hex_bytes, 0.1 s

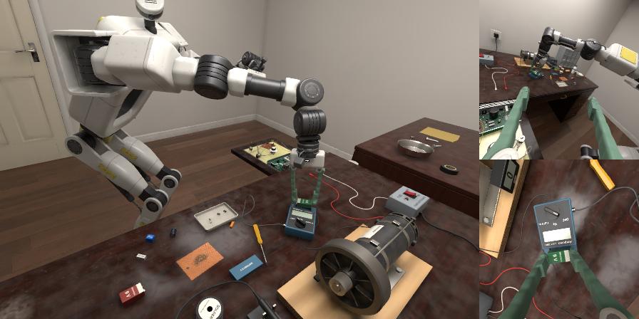R 243 479 647, 10 98 -14, -94 14 32, 45. L 87 253 1182, -6 21 -98, -97 -23 1, 124. Camera 540, 3 48 88, 100 -6 0

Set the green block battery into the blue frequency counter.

80080881A800800800B4C800800800800800800000
